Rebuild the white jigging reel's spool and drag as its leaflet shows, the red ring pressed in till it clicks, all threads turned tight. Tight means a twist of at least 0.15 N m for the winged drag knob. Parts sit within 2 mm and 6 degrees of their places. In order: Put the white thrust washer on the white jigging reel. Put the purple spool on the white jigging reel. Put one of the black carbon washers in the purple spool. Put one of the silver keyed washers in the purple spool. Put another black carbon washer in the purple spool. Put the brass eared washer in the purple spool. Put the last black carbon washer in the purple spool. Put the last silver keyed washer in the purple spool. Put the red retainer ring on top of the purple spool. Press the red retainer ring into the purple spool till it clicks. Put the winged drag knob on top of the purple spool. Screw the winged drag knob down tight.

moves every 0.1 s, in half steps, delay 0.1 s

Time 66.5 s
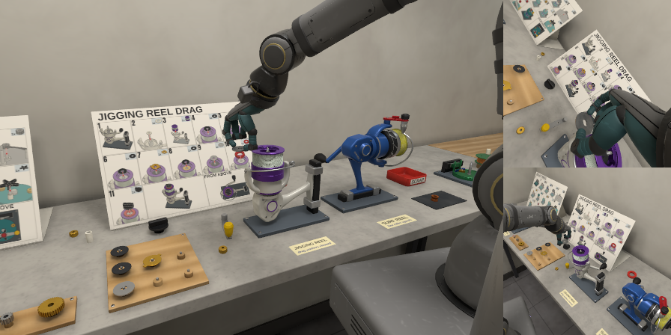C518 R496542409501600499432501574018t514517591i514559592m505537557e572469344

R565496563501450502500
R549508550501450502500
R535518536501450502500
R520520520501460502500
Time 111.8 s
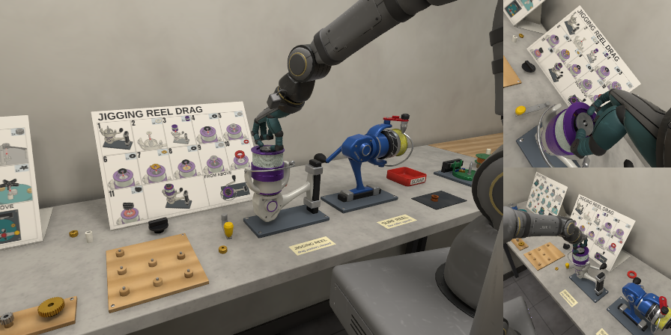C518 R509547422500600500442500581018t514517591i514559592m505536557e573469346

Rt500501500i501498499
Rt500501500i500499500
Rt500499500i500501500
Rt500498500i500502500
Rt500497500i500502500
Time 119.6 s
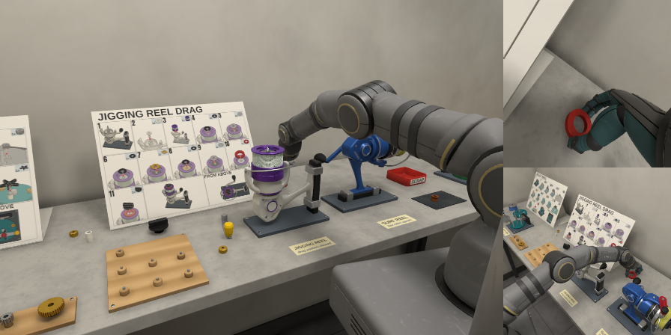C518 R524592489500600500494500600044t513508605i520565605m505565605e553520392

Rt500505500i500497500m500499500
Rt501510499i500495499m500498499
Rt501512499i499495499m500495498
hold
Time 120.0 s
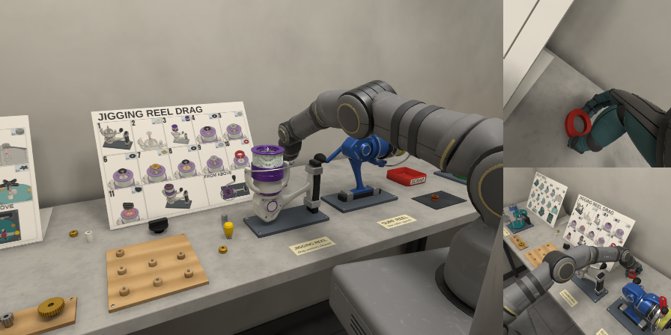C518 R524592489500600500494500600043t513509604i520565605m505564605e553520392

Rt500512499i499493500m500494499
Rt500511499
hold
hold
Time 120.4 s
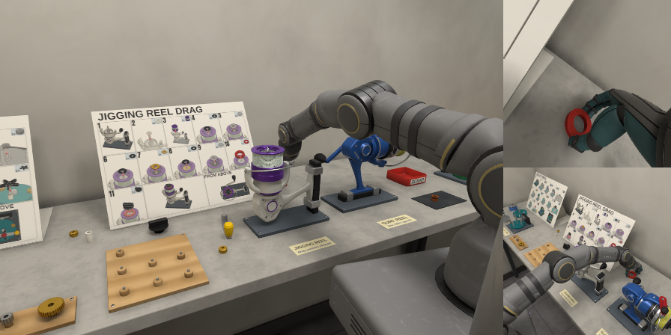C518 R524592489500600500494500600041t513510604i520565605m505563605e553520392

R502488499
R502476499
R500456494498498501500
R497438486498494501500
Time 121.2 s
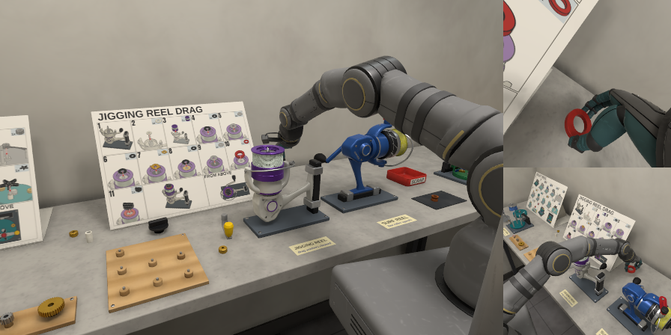C518 R523579484500600500490500599041t513510604i520564606m505563605e553507388

R482398402499486498500
R481398400497486499500
R481400400497488499500
R481400400498488501500
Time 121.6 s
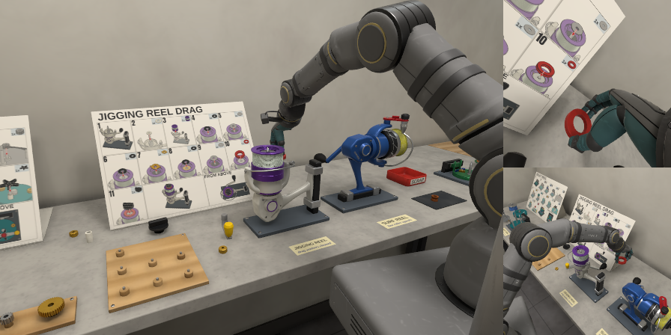C518 R520562469500600501482499598041t513510604i520564606m505563605e554489374

R480404396498488501500
R479408395498486501500
R478422386499486498500
R477440378499486498500
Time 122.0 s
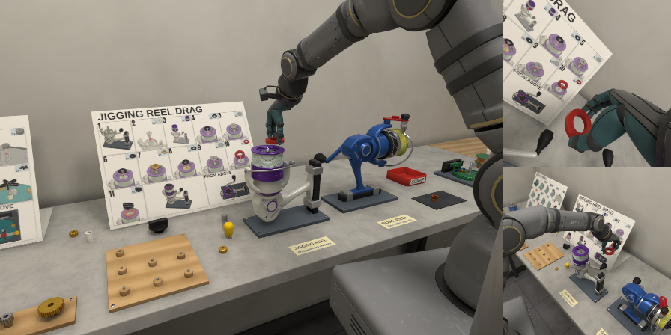C518 R516546452499600500475500597041t513510604i520564606m505563605e560477360

R476460376499486498500
R477478385497488499500
R481498406498488501500
R486512430498488501500
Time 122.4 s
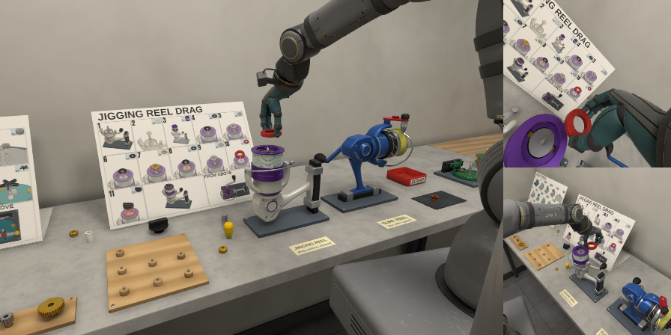C518 R513538434500600501468499595041t513510604i520564606m505563605e569470347

R493520460500490500500
R497520480499492498500
R500514494
R499508498498498501500
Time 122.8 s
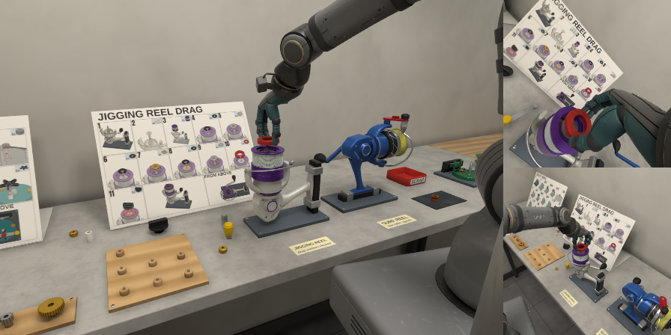C518 R510540423500600500462500592041t513510604i520564606m505563605e572468344

R501502502
hold
hold
hold
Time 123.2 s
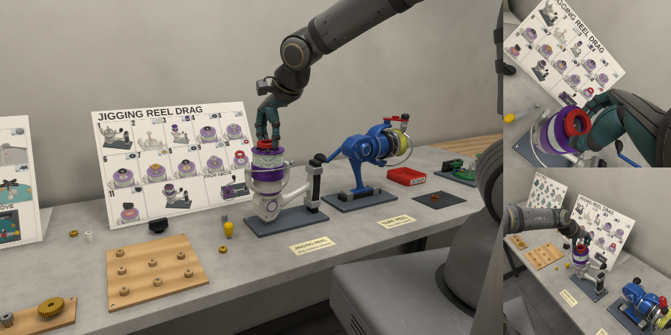C518 R510541422500600500461500592041t513510604i520564606m505563605e572469344

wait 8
R501502502501500502500
R501504504501500504500
R503508503502500506500
R503510503
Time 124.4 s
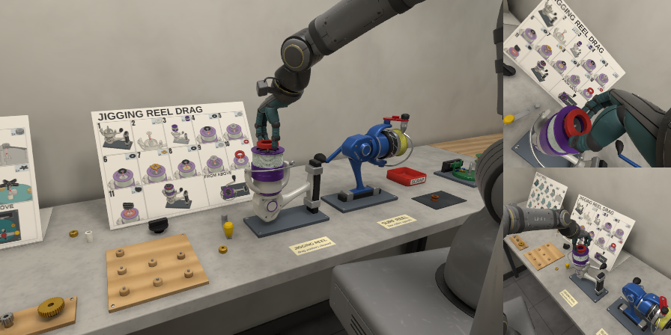C518 R510541422499600500461500592041t513510604i520564606m505563605e572469344

R503510501
R501508502
hold
hold
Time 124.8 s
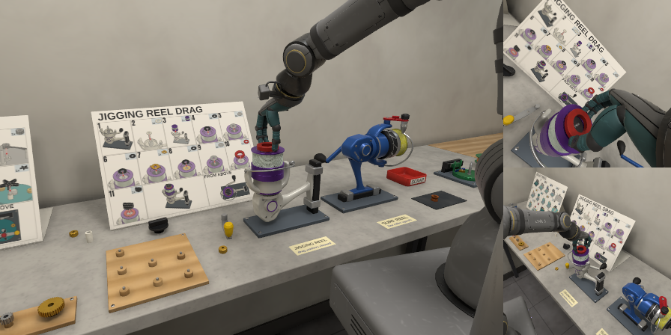C518 R510543423497600501461498592041t513510604i520564606m505563605e572469344

hold
Rt500509499i500495499m499496499
Rt500503500i500498500m500499500
Rt500499500i500501500m500501500
Rt500499500i500502500
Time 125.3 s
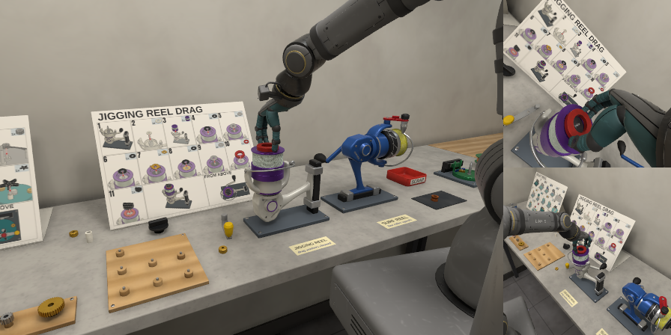C518 R510543423497600501461498592042t512509604i520564606m505563605e572469344

Rt500498500i500502500m500502500
Rt500498500i500502500m500503500
Rt500498500i500502500
Rt500498500
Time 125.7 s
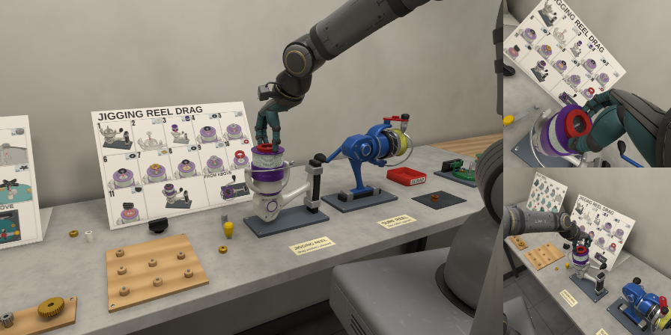C518 R510543423497600501461498592046t512507604i520567606m505566605e572469344

hold
R502494499
R502490499t500501500i500502500m500502500
R503488501t500503500
R501488502m500502500
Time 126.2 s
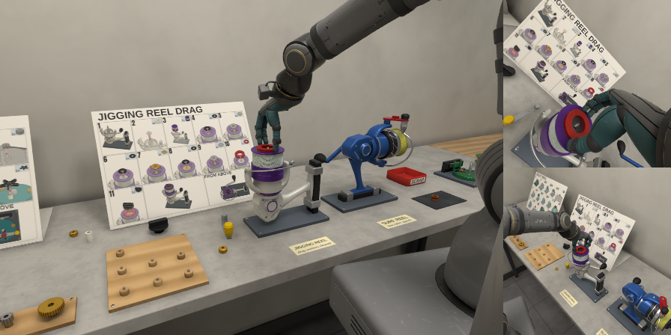C518 R510543423497600501461498592050t512506604i520569606m505568605e572468344

hold
hold
Rt500501500
hold
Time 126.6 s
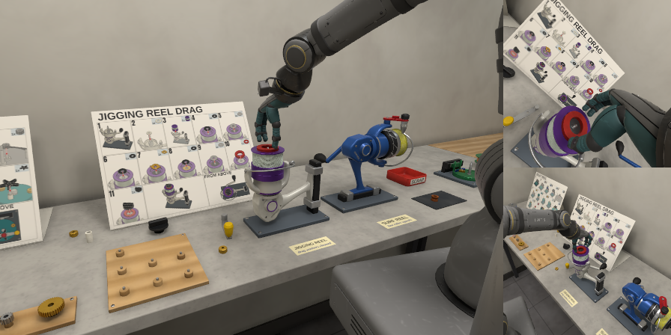C518 R510541423497600501461498592048t513508604i520570606m505569605e573468344

hold
Rt500506500i500495500m500494500
Rt500511500i500489500m500489500
Rt500506500i499498500m500497500
Rt501521496i499491498m500491497
Rt500502500i500496500m500497500
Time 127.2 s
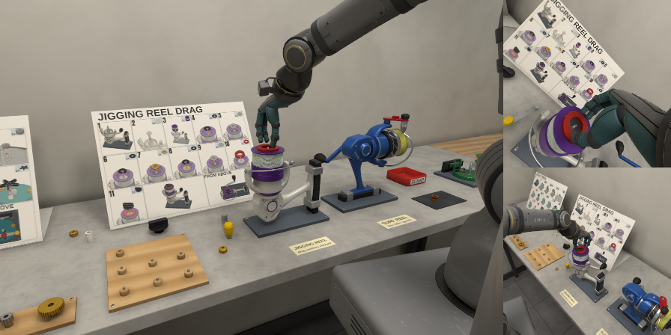C518 R510541423497600501461498592033t513516605i520563606m505562605e573468344

Rt500503500i500496500m500497500
Rt502516495i499489498m500490498
Rt500498501i500499500m500500501
R502500499i500502500
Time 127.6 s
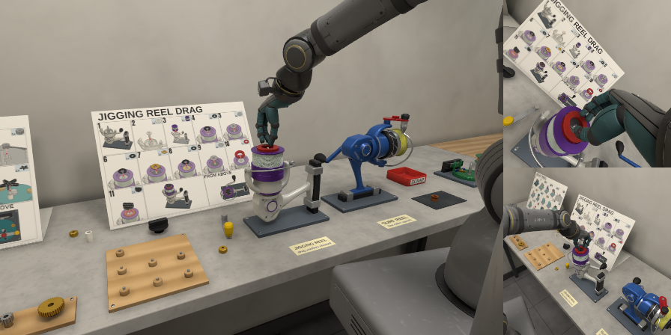C518 R510541423497600501461498592017t513526603i520556605m505556604e573468344

R500500496
R500502494m500502500
R500506496t500498500
R501510497
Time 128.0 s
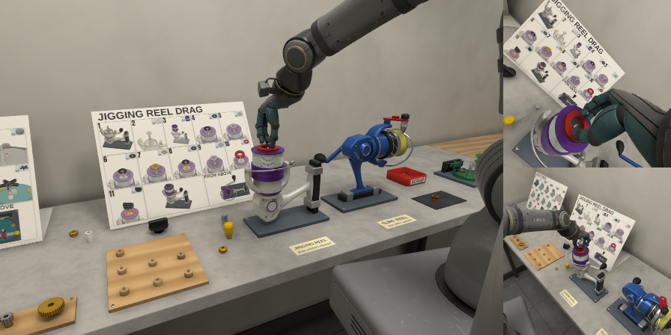C518 R510541422497600501461498592024t513521605i520558605m505558606e573468343

R500512500
R501514502
R501520502t500499500
R501524502
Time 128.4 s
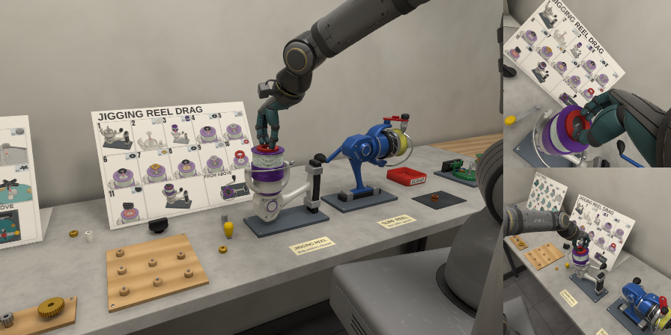C518 R510542422497600501461498592025t513521604i520558605m505558605e573468343

R503526501498500501500m500501501
R503532501
R501536502
R501540502i501501501
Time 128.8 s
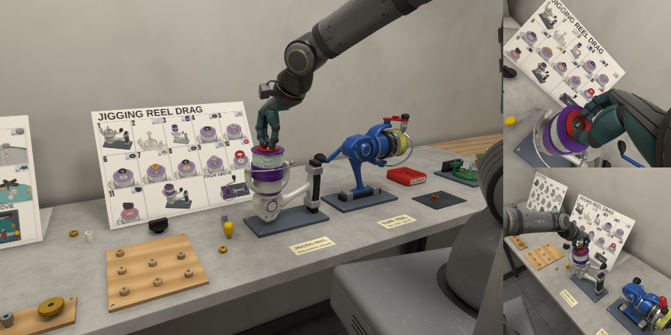C518 R510542422496600501461497592025t513520604i520558605m505558604e573468344

R501544502t501504499i500499500m500499500
R498502505500500500500t501512498i500495499m500495499
R499502503499500498500t502520495i499491498m500492498
Rt502520495m500492498
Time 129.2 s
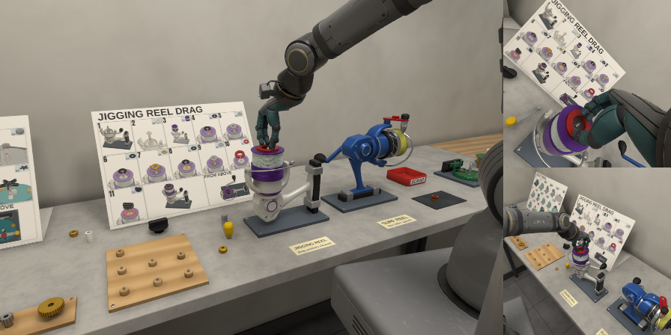C518 R510543422495600501461498592025t513520603i520558605m505557604e573468344

Rt502516495i499494498m500495498
Rt501506498i500497499
Rm500499500
Rt498481506i501509503m500509504
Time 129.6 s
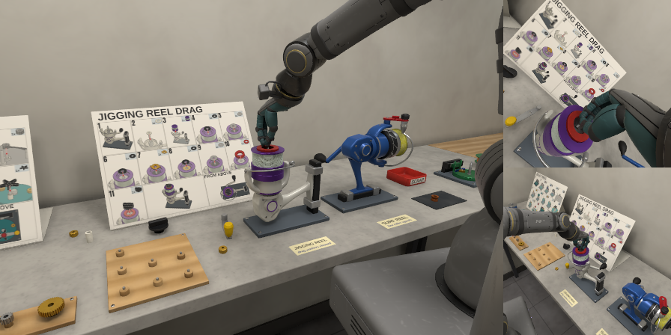C518 R510543422496600501461498592000t514540599i519549603m505549602e573469343

Rt498480506
Ri501508502m500508502
Rt500491501i501506500m500506501
Rt500493501
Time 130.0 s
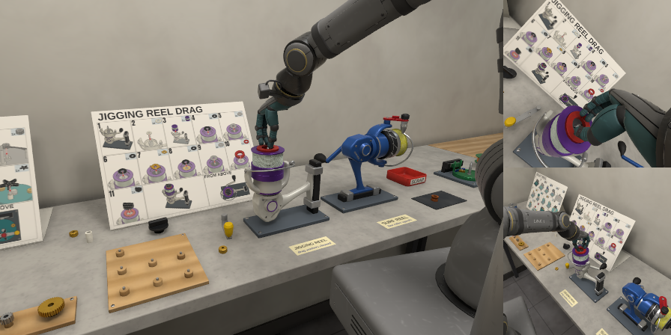C518 R510542422496600501461497592020t513524604i520557605m505557605e573468343

Ri500501500m500502501
R497494499499500498500t500492501i500501501m500504501
R490480497
R458474497499498498500t500494500
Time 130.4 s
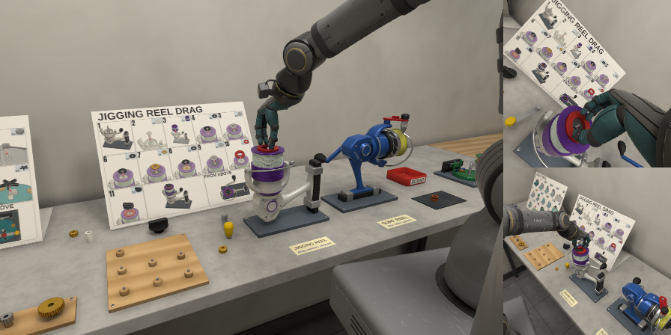C518 R510542422497600501461498592029t513519605i520560606m505560606e573468343

R421474496t500500499m500499500
R393488494499496498500t500503500
R377504491i500499499
R379526493500496500500
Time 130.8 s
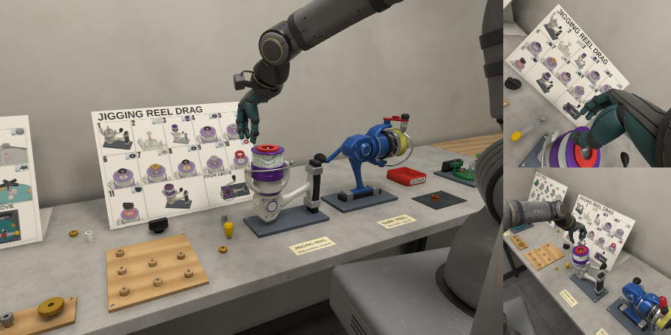C518 R497539421498600500459499591030t513517604i520560606m505560606e567470345

R386548492500496500500
R393566494500496500500
R398576492500496500500
R401582493500496500500
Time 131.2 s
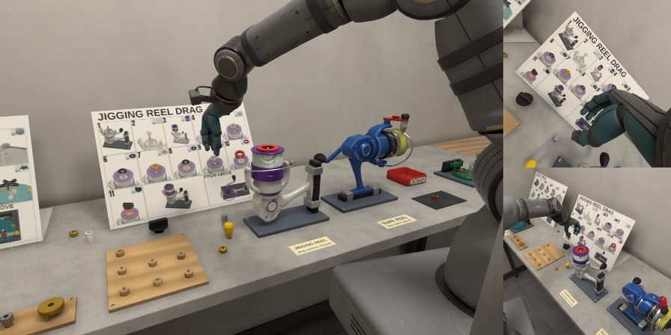C518 R477546419499600500458500591028t513519605i520559605m505560606e553476350

R404582494502496499500
R404584494
R403584492500496500500
R412584493500496500500
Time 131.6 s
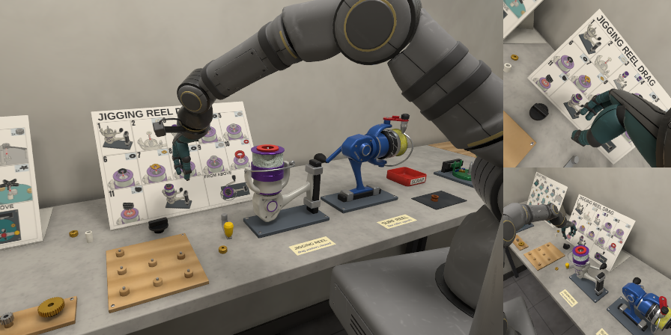C518 R461560418500600500456500590028t513519605i520559605m505560606e539488354

R421582494500496500500
R439572498500496500500
R459562499500496500500
R478548500
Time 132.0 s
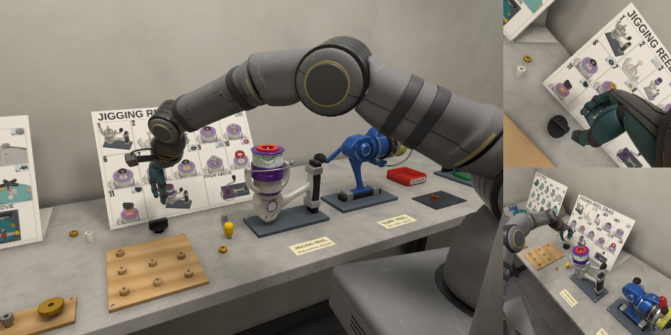C518 R447574417501600500454500589028t513519605i520559605m505560606e528503357

R491534499
R498518501
hold
hold
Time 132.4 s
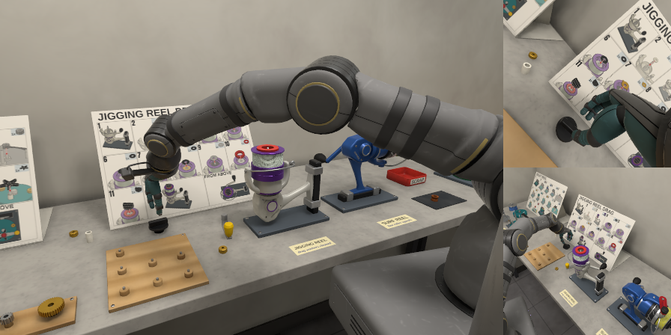C518 R445579417501600500453500588028t513519605i520559605m505560606e526509358

R503500501
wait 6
R500512500
R500526500500502500500
R500538500
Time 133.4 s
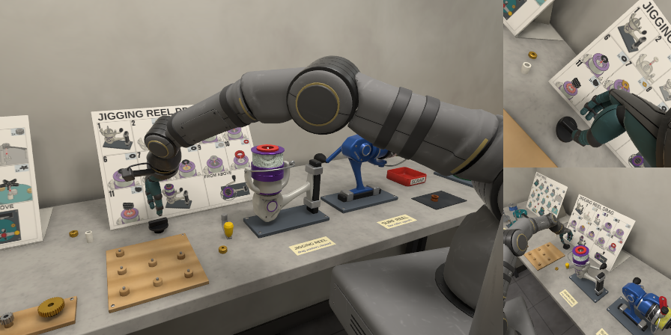C518 R445580417500600500453500588028t513519605i520559605m505560606e526510358

R502538499500504500500
R502530499
R502520499501504502500
hold
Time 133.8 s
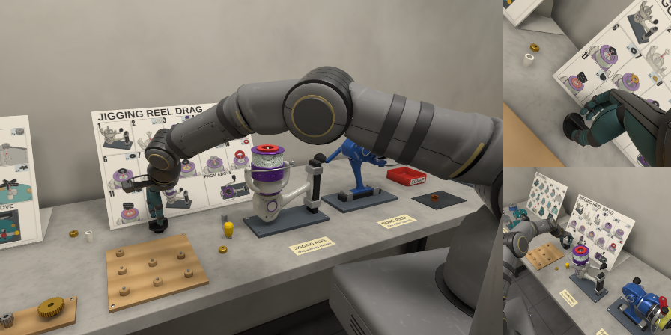C518 R445586417501600500455500589028t513519605i520559605m505560606e524513358

hold
R501500502500500500500
hold
hold
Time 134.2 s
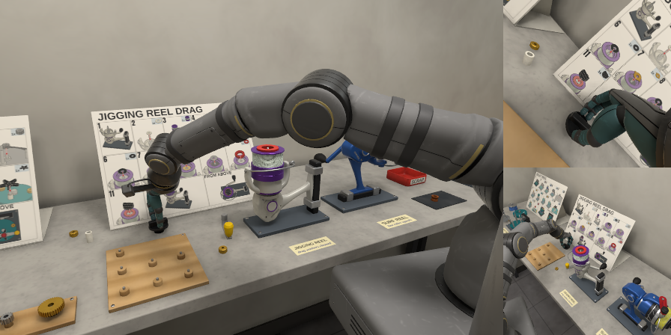C518 R445588417500600500455500590028t513519605i520559605m505560606e524514358

hold
Rt500506500i500496501m500494500
hold
Ri500495500m500494500
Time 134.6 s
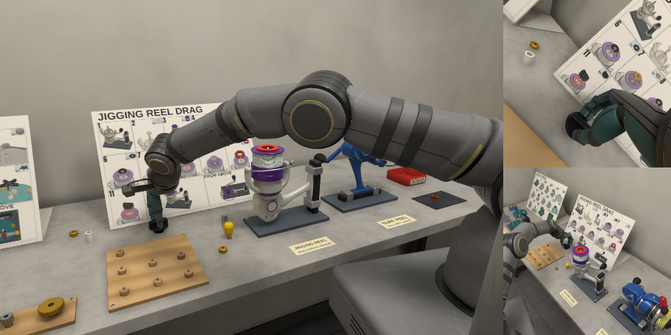C518 R445588417500600500455500589026t513520605i520559605m505559606e524514358

Rt500505500i500493500m500494500
Rt500505500i500493500m500494500
Rt500505500i500493500m500494500
Rt500506499i500493499m500494499
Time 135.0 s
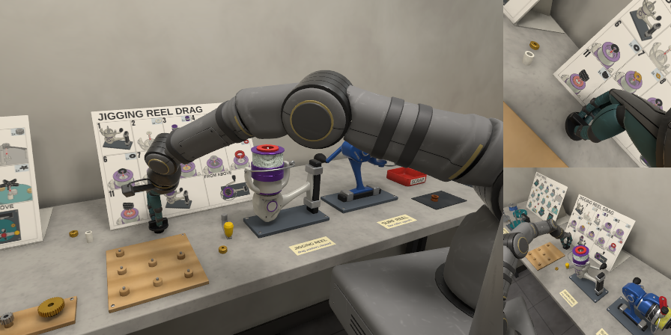C518 R445588417500600500455500589012t513527605i520551606m505551606e524514358

Rt500504499i499496499m500497499
Rt501513496i498494498m500495497
Rt502520492i498492496m499492495
Rt502522491i498490496m499491495
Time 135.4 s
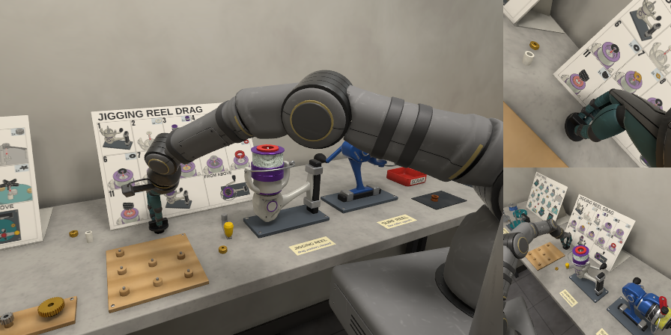C518 R445588417500600500455500589007t513528605i520548606m505548606e524514358

Rt502522491i498489495m499490495
hold
Rt502521492
Ri497489496
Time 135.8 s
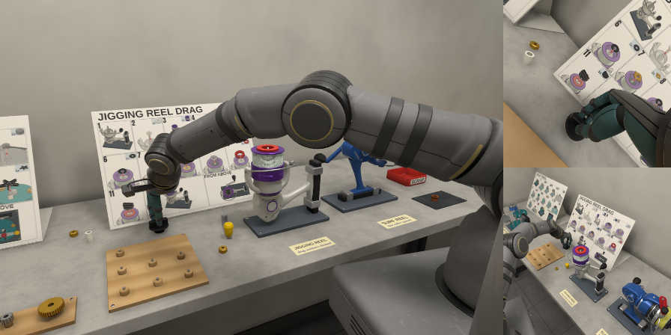C518 R445588417500600500455500589006t513529605i521548605m504548605e524514358

hold
R502496499
R502488499
R504476500500498500500
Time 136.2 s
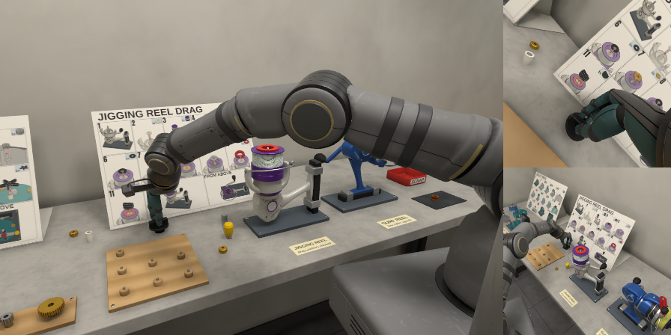C518 R445587417500600500455500589006t513529605i520548606m504548605e524514358

R507456502500490500500
R513438501500480500500
R531416503500468500500
R551402504500462500500
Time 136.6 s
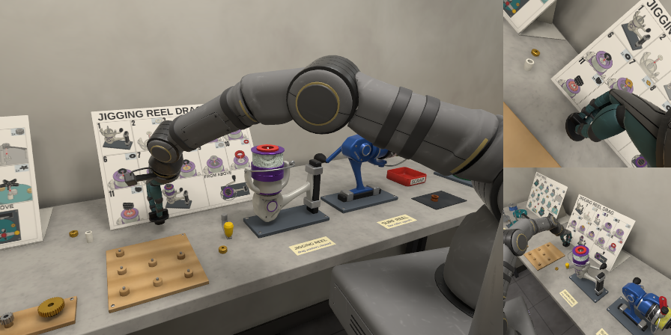C518 R446580417500600500449500586006t512529605i520548606m504548605e526509358

R571394507500458500500
R586392506500456500500
R593394507499456498500
R596396506499454498500
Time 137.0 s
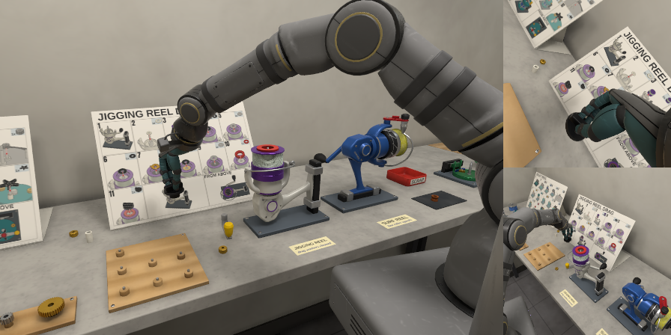C518 R458563418500600501430499572006t513529605i520548606m504548605e538492361

R597396508497454499500
R597398508498454501500
R600400509498456501500
R606406509500456500500
